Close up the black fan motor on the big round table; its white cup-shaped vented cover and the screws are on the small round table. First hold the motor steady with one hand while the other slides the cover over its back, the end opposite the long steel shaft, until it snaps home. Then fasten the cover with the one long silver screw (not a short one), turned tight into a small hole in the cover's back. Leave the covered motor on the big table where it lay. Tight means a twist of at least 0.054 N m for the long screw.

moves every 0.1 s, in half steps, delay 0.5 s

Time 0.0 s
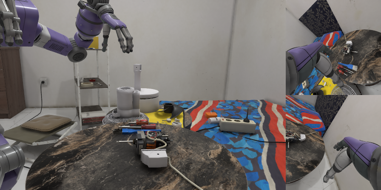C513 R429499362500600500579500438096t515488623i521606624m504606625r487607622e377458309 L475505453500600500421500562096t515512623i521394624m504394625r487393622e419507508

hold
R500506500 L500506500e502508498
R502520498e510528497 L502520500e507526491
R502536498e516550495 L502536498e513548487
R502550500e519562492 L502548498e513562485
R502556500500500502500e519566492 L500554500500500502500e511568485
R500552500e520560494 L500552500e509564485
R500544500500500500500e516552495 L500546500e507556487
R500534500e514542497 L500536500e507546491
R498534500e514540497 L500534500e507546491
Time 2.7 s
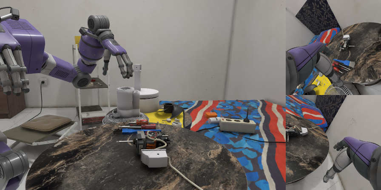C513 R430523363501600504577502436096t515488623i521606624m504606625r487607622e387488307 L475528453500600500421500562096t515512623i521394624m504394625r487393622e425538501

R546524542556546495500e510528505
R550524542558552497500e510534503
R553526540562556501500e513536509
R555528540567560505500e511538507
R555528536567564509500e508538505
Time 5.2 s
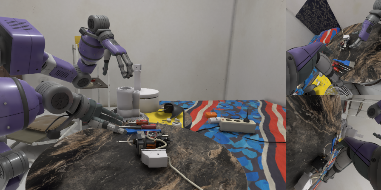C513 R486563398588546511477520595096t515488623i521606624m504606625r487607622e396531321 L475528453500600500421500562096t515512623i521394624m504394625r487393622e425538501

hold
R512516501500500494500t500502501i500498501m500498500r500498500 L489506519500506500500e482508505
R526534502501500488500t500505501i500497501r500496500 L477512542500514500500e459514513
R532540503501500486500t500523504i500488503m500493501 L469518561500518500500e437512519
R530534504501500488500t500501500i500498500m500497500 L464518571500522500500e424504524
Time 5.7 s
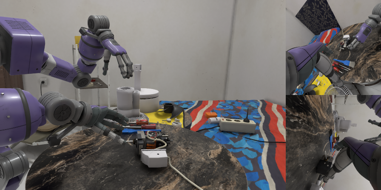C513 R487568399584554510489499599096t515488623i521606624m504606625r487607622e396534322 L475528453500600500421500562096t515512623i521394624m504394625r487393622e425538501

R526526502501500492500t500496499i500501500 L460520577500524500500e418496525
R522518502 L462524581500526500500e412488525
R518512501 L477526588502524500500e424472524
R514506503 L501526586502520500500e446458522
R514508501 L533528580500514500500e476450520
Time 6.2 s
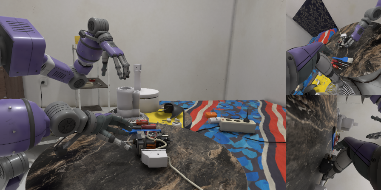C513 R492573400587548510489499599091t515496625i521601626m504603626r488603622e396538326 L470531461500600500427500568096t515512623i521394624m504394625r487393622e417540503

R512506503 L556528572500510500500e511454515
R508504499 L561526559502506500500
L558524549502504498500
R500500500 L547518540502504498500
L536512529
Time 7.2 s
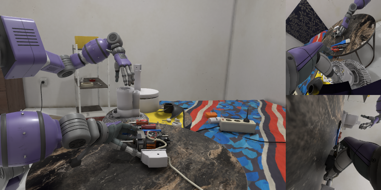C513 R499578400589545510489499599095t515492624i521602626m504602625r488603622e397544336 L478544500501600499449501586096t515512623i521394624m504394625r487393622e404527512

hold
R500498498 L500520502498500498500
R498498498500500498500t500504500i500499500m500497500r500497500 L500538502
R498498498t500506500i500497500m500495500r500495500 L500538502498500498500
Rt500506500i500496500m500495500r500495500 L500532502498500498500
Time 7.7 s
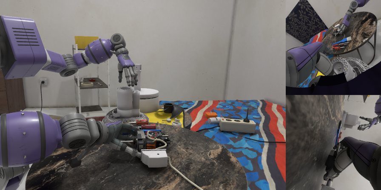C513 R499579400589545510489499599095t515492624i521602626m504602625r488603622e397544336 L481545502501600500449501586096t515512623i521394624m504394625r487393622e406526512

Rt500506500i500496500m500495500r500495500 L500524500
Rt499506500i500496500m500495500r500495500 L500518500
Rt499507500i500496500m500495500r500495500 L500516500
Rt499501500i500496500m500501500r499500500 L500514500
Rt500524500i500490501m500494500r500497500 L500508500
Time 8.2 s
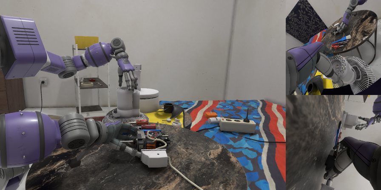C513 R499578400589544510489499599091t515494624i521601626m504600625r488601622e397544335 L481550502502600499449502586096t515512623i521394624m504394625r487393622e404529511

Rt502547493i499477501m500487499r500494501
Rt505563482i499466498m500480498r501490501
Rt505561482i499465498 Lt500498501i500502501m500503500r500503500
Ri499464497m500479498 Lt500496501i500505501m500505500r500505500
Lt500496501m500505500r500505500
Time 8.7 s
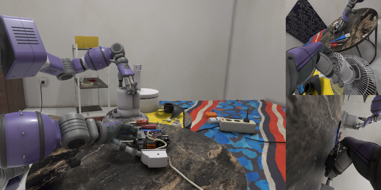C513 R499578400589544510489499599080t515500624i521595626m504595625r488595621e397544335 L481556502503600498449503586096t515512623i521394624m504394625r487393622e403531511

Rt504560481 Lt500494501i500506500m500505500r500505500
Lt500494500i500505500m500505500r500505500
Lt500495500i500505500m500505500r500505500
Lt500501500i500501500m500505500r500505500
Lm500505500r500505500
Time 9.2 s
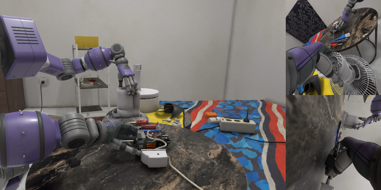C513 R499578400589544510489499599076t516504625i521595626m504595625r487595622e397544335 L481556502503600498449503586096t515510624i521397625m504396625r488396622e403531511

Lt499500500i500501500m500500501r500506500
Lt500473501i500514501m500505500r500504500
Lt502449495i499527500m500512499r500506500
Lt504436486i499536497m500520498r500510500
Lt504439486i499537497r500511500
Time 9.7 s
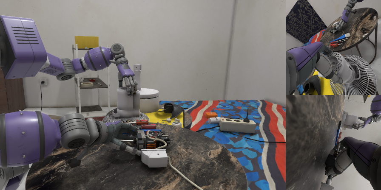C513 R499578400589544510489499599076t516504625i520595626m503595625r487595622e397544335 L481556502503600498449503586086t515505624i521404625m504404625r488405622e403531511

Lt504440485i499538496m501522497r500511500
Lt503440485
Li499539496
hold
R500498500 L500498500
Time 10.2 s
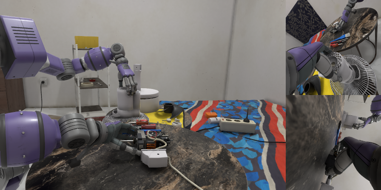C513 R499578400589544510489499599076t516504625i520595626m503595625r487595622e397544335 L481556502503600498449503586079t516500625i521406625m503405626r488409621e403531511

R500486498 L500484500
R498470498t503559481i500463497m501478498 L502464498
R490454495 L502446494
R483446493t498559481 L503436492
R479446492e501454460 L505440488t501440485r501510500
R481456493e499460468 L505452490
R490472495e501478482 L504470494
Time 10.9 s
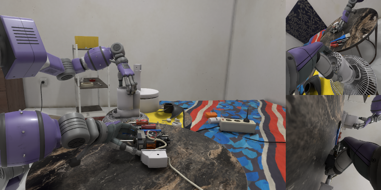C513 R499578400589544510489499599076t517504625i520595626m503595625r487595622e397544334 L481555502503600498449503586079t517500625i521406625m503405625r487410621e403531511

hold
hold
Rt497560481r501492500 L498500500
hold
hold
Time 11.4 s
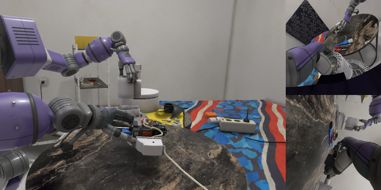C513 R495565398589545510489499599076t519504625i521595626m504595625r487594622e398533325 L482540500503600498449503586079t516500625i521406625m503405625r487410621e408525511

Lt500440485
hold
R493494493502498496500 L501496490496504502500
R482488481505492494500 L504492470490508505500
R473480468511486491500 L504488454485510507500
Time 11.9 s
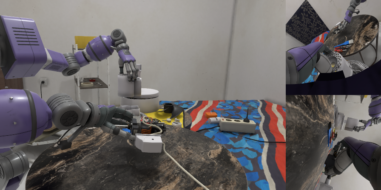C513 R495565398589545510489499599076t517504625i521595626m504595626r488595622e398533325 L482539500503600498449503586079t516500625i521406625m503405625r488410621e408525511

R465476461515482489500 L504488450483510509500
R460472455517480487500 L506486447483512511500
R458472453517478487500 L508486445481512512500
R458472453517478487500 L506488447481510510500
R458472453519478484500 L506488447483510509500
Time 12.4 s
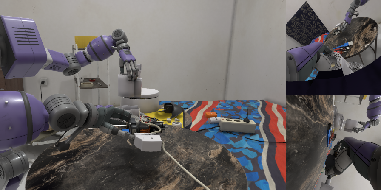C513 R493564396589543513486497599076t516504625i521595626m504595626r488595622e395535322 L482538496501600495452505587079t514500624i521406625m503405625r488409621e410525511

R458470453519478484500 L506488447483512509500
R460472455517478487500 L506488447481512510500e524488494
R460472453517476487500 L506488447481512510500
R460472455517476487500 L506488447483510509500
R460474453519478486500 L506488447483510509500
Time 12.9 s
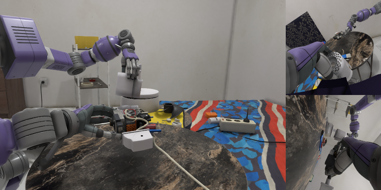C513 R483556385588530536467485593076t516504625i521595626m504595626r488595622e382549317 L484535481489597478460516590079t514500624i521406625m503405625r488409621e417524509

R458472453519478488500 L506488447483512509500t503440486i499538496m502521498
R460472457517476489500 L506490449483510509500
R463474459517476487500 L506490453483510509500
R465476463515480489500 L505492465488508505500
R472480470513484491500 L501496484494502502500
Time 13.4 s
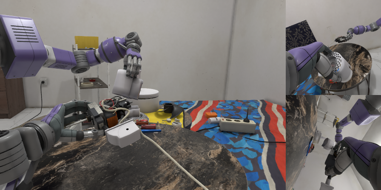C513 R471549372581511557446476581076t516504625i521595626m504595626r488595622e375554315 L485531466477591464468528591079t514500624i521406625m503405625r488409621e424521507

R480484480509488493500
hold
hold
hold
hold
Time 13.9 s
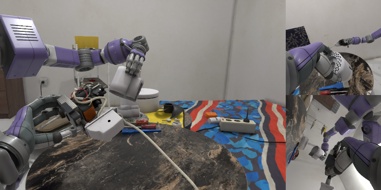C513 R460542360569493572429471564076t516504625i521595626m504595626r488595622e374554314 L486528453466582454474539589079t514500624i521406625m504405626r488409621e430519505

Lt504440485r500510500
hold
R500496502
hold
hold
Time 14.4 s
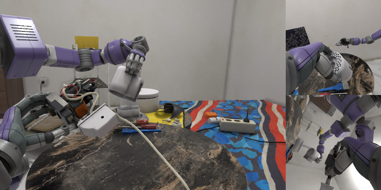C513 R458540358565488575425471559076t516504624i521595626m504595626r488595622e375553314 L486528452466582453474539588079t514500624i521406625m504405626r488409621e430520505

hold
hold
hold
L500500498
L502502496498500500500
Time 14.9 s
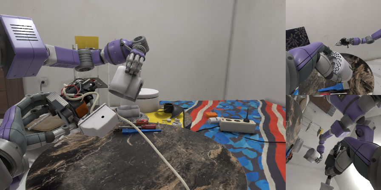C513 R458540358565488576425471559076t516504624i521595626m504595626r488595622e375553314 L486528452466582453474539588079t515500624i521406625m504405626r488409621e430520505

L501502492
L503502490496500500500e506510496
L505504486494502502500e509516491
L505506482494502502500e509514491
L506504475492500503500e511518489
R498498502t498559481m501478497 L508504471492500503500t505440486e513520487
L509504467490502503500e519518484
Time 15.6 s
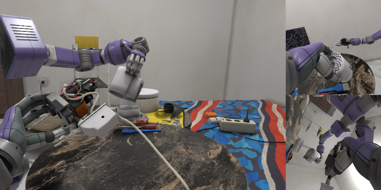C513 R458540358565488576425471559076t516504624i521595626m504595626r488595622e375553314 L487529451466581453474540588079t515500624i521406625m504405626r488409621e430520505

L509502461490504505500e521516482
L509500457488506505500e520516480
L510496451488506505500e524512478
Rt502560482 L510492449488506505500e526510476
L510490447488506505500e528506476
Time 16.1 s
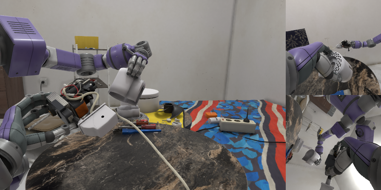C513 R458540358565488576425471559076t516504624i521594626m504595626r488595622e375553314 L488530445464577448474545585079t515500624i521406625m504405626r488409621e433524502

L508488445488508505500e528506474
L506486449488508505500t502440485r500510500e526506474
L506484451488508505500e526502474
L504482454490506503500
L504478454490506503500
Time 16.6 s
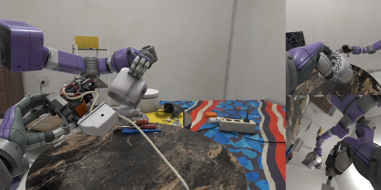C513 R458540358565488575425471559076t514503624i522594626m505595625r488596622e375553314 L491529431456569442476553581079t517500624i521406625m504405626r488410621e439527496

Rt503560482 L502478454490508505500e526504470
L502476452491508507500e526500470
L500474454490508505500e524498470
L500472456490508505500t501440486e522496470
L501472458490506505500e522494472
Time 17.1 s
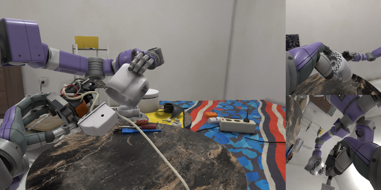C513 R458540358565488575425471559076t514503624i522594626m505595625r488596622e375553314 L492525417449561440480560578079t516500624i521406625m504405626r488410621e447528489

L499472460492506505500e518492476
L497474464492506505500e516492479
L498476470494504504500e513492483
L498480474494504504500e509490487
L496484480e507492491
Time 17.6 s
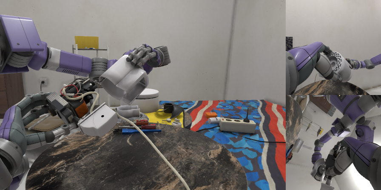C513 R458540358565488576425471559076t515503624i522594626m505595625r488595622e375553314 L492517405441553439483565574079t516500624i521406625m504405626r488410621e454528480

Rt503560482m500479498 L497488488496502502500e505494494
L500492494
L500496498
hold
hold
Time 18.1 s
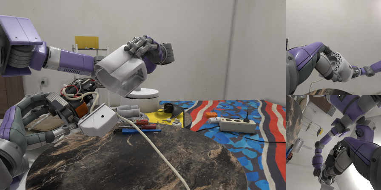C513 R458540358565488576425470559076t515503624i522594626m505595625r488595622e375553314 L492511396436547440484569571079t516500624i521406625m504405626r488410621e459526474

L491506489500498500500
L482512477500496500500e492520505
L474518474e490530503
L472520474500498502500e488532501
L470520474t500440486e488532499
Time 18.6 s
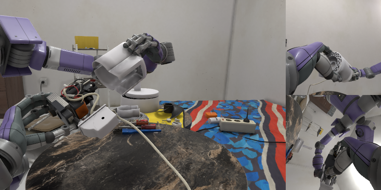C513 R458540358565488576425471559076t517503624i522594626m505594626r488595622e375553314 L491510394435546439484569570079t516500624i521406625m504405626r488410621e459525473

L470520474e490532497
Rt500560481r500491500 L472520476e492532495
L476516480e491530491
L485508489
hold
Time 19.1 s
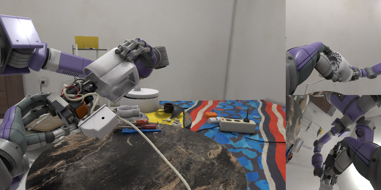C513 R458540358565488576425471559076t517503624i522594626m505594626r488595622e375553314 L486514388436546438482569570079t516500624i521406625m504405626r488410621e457530474

hold
hold
L489506491e497516492
L478514482500500502500e493530489
L476518478
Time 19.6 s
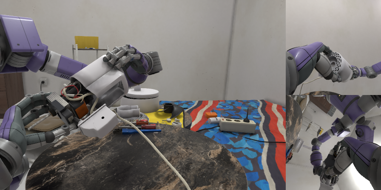C513 R458540358564488576425471559076t517503624i521594626m505594626r488594622e375553314 L480518383436546438482569570079t514500624i521406625m504405626r488409621e455538473

Rt499560481r501491500 L474516480
L479512484t503440486
L483510487
L487510489
L485510489
L485510487
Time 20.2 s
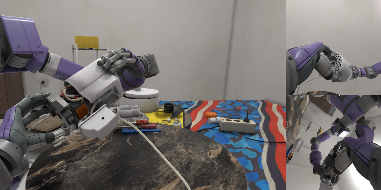C513 R458540358564488576425470559076t517503624i521594626m505594626r488594622e375554313 L477521380436545438481569570079t514500624i521406625m504405626r488409621e453542472

L485510487
L483512485
L478514482
Rt503561481i498465497m499480498r499491500 L474518480
L472520478t505438485i499536497m500519498r500510500
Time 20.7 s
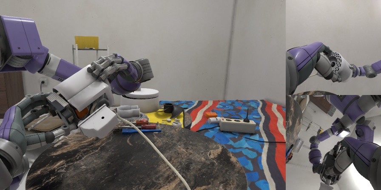C513 R458540358564488576425471559076t517503624i521594626m505594626r488595622e375554313 L472524376436545438481569570079t514500624i521406625m504405626r488409621e452545472

L472522478
Rt501561481r499490501 L470522476
L470522478t504438485r501508501
L472520480r501505501
hold
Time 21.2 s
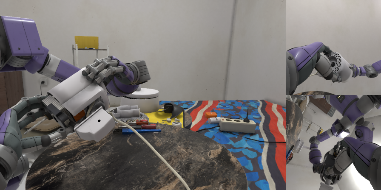C513 R456541356564489576425471559076t518503624i522594626m505594625r489594621e374554313 L470525374436545437481569570079t514500624i521406625m504405626r488410621e451546471

L475516484
L483510491r501506501
L494504500
L502498506
L507494509r501507500e502494500
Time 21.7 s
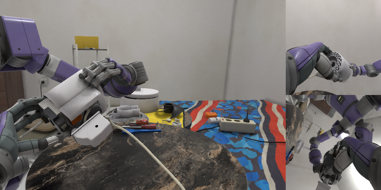C513 R455541355564489576424472559076t523503624i522594626m505594625r488593621e373554312 L468526372437546437480568570079t517500624i520406625m503406626r487411621e451546471

L507494509
L507494507
L507492507
L509490511
hold
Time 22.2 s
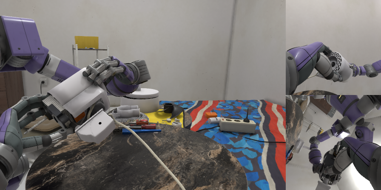C513 R456540357564488576424472559076t523503624i521594626m504594625r487593622e374554313 L470525374437546438480568570079t518500624i520406625m503406626r487411621e451546471

L506492505
hold
hold
Rt501561481r501492500 L498498500
L494502496t501452493i500528499m501515499r501506500
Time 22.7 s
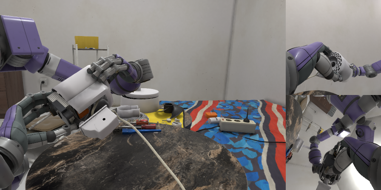C513 R458539359564488576425471559076t522504624i520594626m504594625r487593622e375553314 L472524376436545438481569570079t518500624i520406625m503406626r487411621e452544471

Lt500483501i500509501m500505500r500502500
Lt500501500i500499500m500499500r500499500
Lt500501500i500499500m500499500r500498500
Lt500501500i500498500m500498500r500497500
Lt500501500i500498500m500498500r500497500
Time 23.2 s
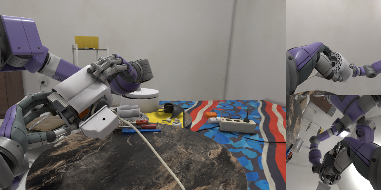C513 R458539358564488576425471559076t522504624i520595626m504594625r487593622e375553314 L472524376436545438481569570079t518500624i520406625m503406626r487411621e452544471

Lt500505500i500495500m501494500r501493500
Lt499510498i501492499m501491500r501485500
Lt498510497i501493499r501488500
Lr500493500
Rt495561481r501493500 Lt499501500r500498500
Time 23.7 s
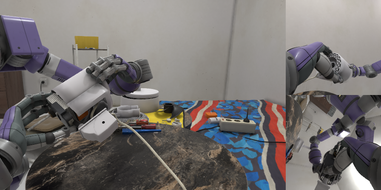C513 R458540358564488576425471559075t524504624i520594626m504593626r487592622e375553314 L472524376436545438481569570085t518504624i520403625m502403626r487408621e452545471

Lt499498501
hold
Lt500498501m501499500
hold
Rt494561480
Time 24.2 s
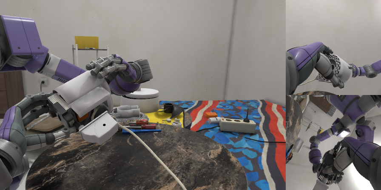C513 R458540358565488576425470559075t526504624i520594625m503593626r487591622e375553314 L472524376436545438481569570096t516515621i521394624m503394626r488394621e452545471

hold
hold
Rt494561481i501464497 Lt500498500
L509494507t500498501
L517488515
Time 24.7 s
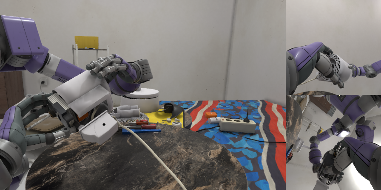C513 R458540358565488575425471559075t525504624i520594626m503593626r487591622e375553314 L472524376436545438481569570096t515513623i521394624m504394626r488393621e452545471

L524482522
L528478526t500501500
L528478526
Rt494561481m501481497 L524482520
L513490511
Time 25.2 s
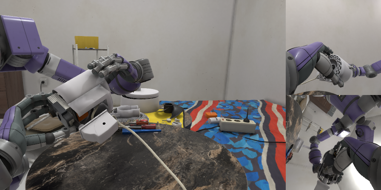C513 R458540358565488575425470559075t524504624i521594626m504593626r487592622e375553314 L473523377436545438481569570096t515512623i521394624m504393626r488393621e452544471

hold
hold
hold
Li499500500m500507500r500502501
Li497500500m500531495r500520501
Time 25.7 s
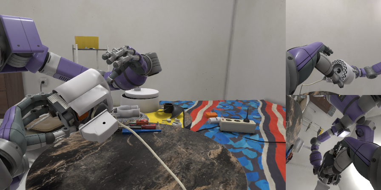C513 R458540358565489576425471559075t523504624i521594626m504594626r488592622e375553314 L480518383436545438481569570096t515513623i521394624m504393626r488393621e454541471

Li496500500m501554475r501552487
Li496500500m502551458r502562457
Li497500500m501530457r502543449
hold
Lr501502486
Lm500500496r501500494
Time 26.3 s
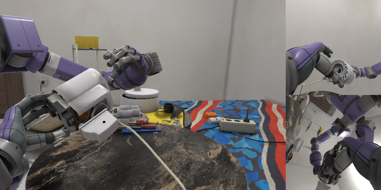C513 R458540358565489576425471559075t523504624i522594626m505594626r488593622e375553314 L480518383436545438481569570093t515512623i519394624m504415624r488406623e454541471

L502498504t500497501i500503501r500499495
L514492519502496498500t500492502i500508502
L527490538504490494500t499489501i499513501
L529504562511476487500t499489500i499514497e476492546
L526522578519462482500t500491498i500511493e452494576
